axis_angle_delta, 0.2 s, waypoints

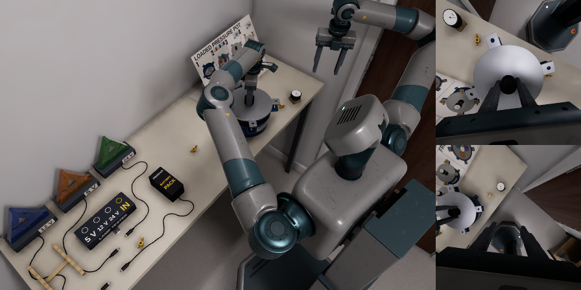R 427 -405 327, 0 0 -100, -76 -65 0, 68. L 622 -205 138, 0 0 -100, -69 72 0, 42. Base. Camera -99 546 1189, 47 -37 -80, -63 -78 -1

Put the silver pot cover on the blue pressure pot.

right position: -0.1 0.0 0.0; rotation: -0.87 -0.48 0.01 0.1
left position: 0.0 0.0 -0.1; rotation: 0.69 -0.72 -0.06 0.1; gripper: 3.2
base: 0.0 0.0 0.0
